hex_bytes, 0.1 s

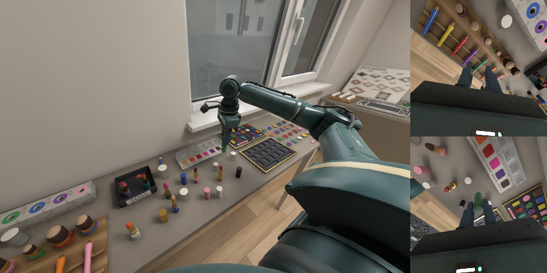R 81 328 445, 0 100 0, -17 -1 99, 20. L -447 307 46, 0 100 1, 44 -1 90, 30. Base. Camera 469, 0 57 82, 100 0 0

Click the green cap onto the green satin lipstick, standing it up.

8278AD7FB7EB7FC65AFFF800800800800800800BAF800800800
